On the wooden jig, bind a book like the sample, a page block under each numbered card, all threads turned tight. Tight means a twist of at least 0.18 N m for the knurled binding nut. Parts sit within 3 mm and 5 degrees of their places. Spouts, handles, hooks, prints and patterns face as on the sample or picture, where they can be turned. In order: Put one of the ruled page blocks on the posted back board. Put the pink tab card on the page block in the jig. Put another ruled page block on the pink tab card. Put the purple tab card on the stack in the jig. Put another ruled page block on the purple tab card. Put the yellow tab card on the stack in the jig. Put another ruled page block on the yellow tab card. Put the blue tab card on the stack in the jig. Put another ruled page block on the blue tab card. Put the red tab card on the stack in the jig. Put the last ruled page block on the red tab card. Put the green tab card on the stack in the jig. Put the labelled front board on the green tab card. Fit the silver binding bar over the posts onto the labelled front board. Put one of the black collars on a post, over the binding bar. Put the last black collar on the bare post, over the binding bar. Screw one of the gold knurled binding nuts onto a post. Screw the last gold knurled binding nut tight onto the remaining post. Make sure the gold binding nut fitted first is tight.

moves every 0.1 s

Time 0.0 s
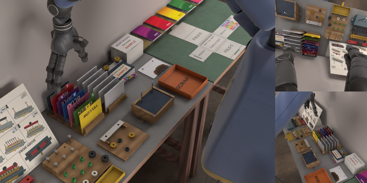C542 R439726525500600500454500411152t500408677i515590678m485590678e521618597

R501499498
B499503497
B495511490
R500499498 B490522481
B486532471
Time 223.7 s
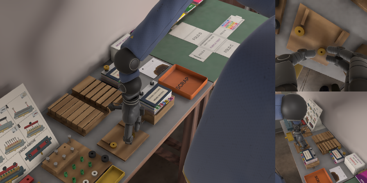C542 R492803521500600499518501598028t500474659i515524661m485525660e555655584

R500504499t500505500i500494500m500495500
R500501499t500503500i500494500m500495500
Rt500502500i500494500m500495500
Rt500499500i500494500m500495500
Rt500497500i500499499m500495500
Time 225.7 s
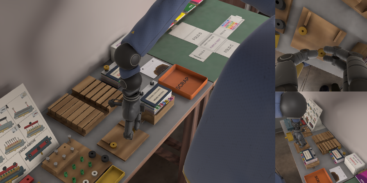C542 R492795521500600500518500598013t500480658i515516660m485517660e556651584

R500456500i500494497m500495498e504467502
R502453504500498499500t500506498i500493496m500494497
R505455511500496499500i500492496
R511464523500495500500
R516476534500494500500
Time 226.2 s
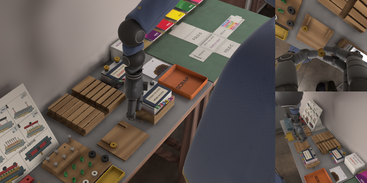C542 R495774528499600500512500599013t500480658i515515660m485516660e563634587

R520486542500492499500
R522494546500491499500
R523498549500491500500e543491514
R524500549500491500500e542492512
R523499549501492500500e539493510
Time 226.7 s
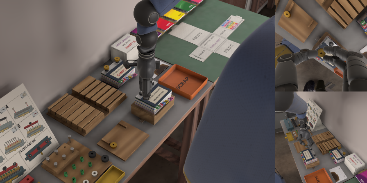C542 R507773553500600499496501600013t500480658i515515660m485516660e585627595

R523499548501492500500e537495508
R522499545500493499500
R520502540500494499500
R514503530501495500500
R508503518
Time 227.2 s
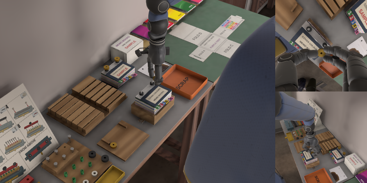C542 R516774574500600500485500599013t500480658i515515660m485516660e601626598

R504501509501499500500
R502500503
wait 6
R500498499
hold
hold
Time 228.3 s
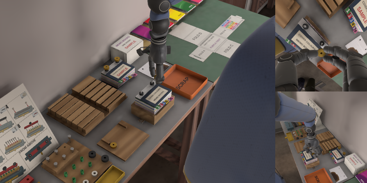C542 R517774576500600500485500599013t500480658i515515660m485516660e602626599

hold
R499499499
R497499498500499500500
R495499498
R495499498
R495499498
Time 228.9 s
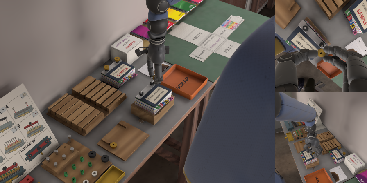C542 R515775576500600500484500599013t500480658i515515660m485516660e601626598

R495499498
R495500498
R495500499
R496500499
R496500498
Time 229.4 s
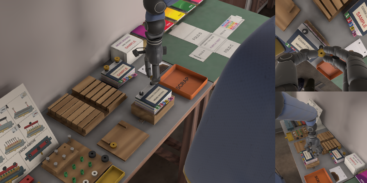C542 R513775576500600500484500599013t500480658i515515660m485516660e599627598

R496501498
R497502499
R499503499
R500504498
R500504498
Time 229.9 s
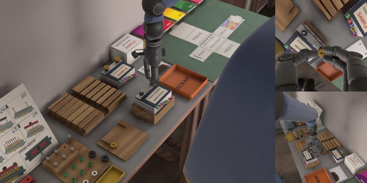C542 R512777576500600500484500599013t500480658i515515660m485516660e597628598

R500504498
R500504499
R499504499t500506498i500492495
R499503499
R500498499
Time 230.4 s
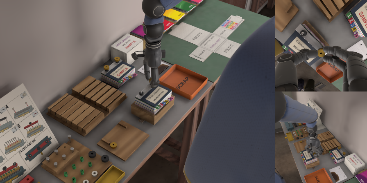C542 R512779576500600500484500599013t500480658i515515660m485516660e597630598

hold
hold
hold
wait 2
R499499498500511500500t500507497i500491495m500494497
R499499498500524500500t500508497
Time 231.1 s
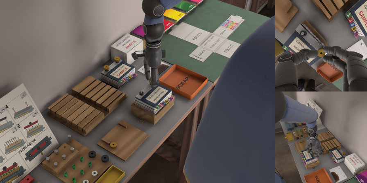C542 R512779576500600500489500599013t500480659i515515660m485516660e597630598

R499499498500537500500m500493496
R500499498500546500500
R500499498500551500500e507517502
R499500498501552500500i500490494
R499500498501552500500
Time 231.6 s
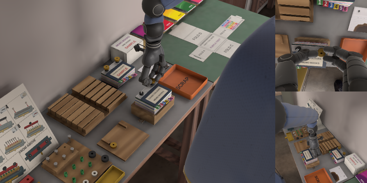C542 R512779576500600500564500577013t500480659i515515660m485516660e601637600

R499500498500552500500
R500500498500552500500
R500500498500552499500e505514501
R499500498500551499500
R499500498500551500500
